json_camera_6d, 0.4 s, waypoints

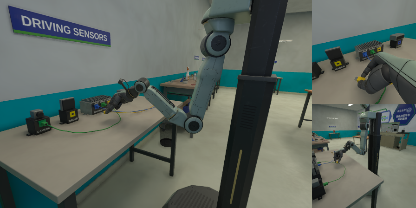R -281 38 879, -63 77 -7, -40 -24 88, 3, tips 22 40 149, 21 70 150, 8 54 75, -13 52 68. Base. Camera 351, 3 -96 -26
{"arm": {"position": [-0.281, 0.038, 0.879], "rotation": [-0.664, -0.585, -0.465, -0.403, -0.244, 0.882], "gripper": 0.003, "thumb": [0.022, 0.040, 0.149], "index": [0.021, 0.070, 0.150], "middle": [0.008, 0.054, 0.075], "ring": [-0.013, 0.052, 0.068]}, "base": [0.000, 0.000, 0.000]}

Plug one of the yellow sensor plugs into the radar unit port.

{"arm": {"position": [-0.356, 0.046, 0.857], "rotation": [-0.724, -0.675, -0.145, 0.042, -0.252, 0.967], "gripper": 0.000, "thumb": [0.025, 0.065, 0.140], "index": [0.025, 0.047, 0.141], "middle": [0.008, 0.054, 0.075], "ring": [-0.013, 0.052, 0.068]}, "base": [0.000, 0.000, 0.000]}
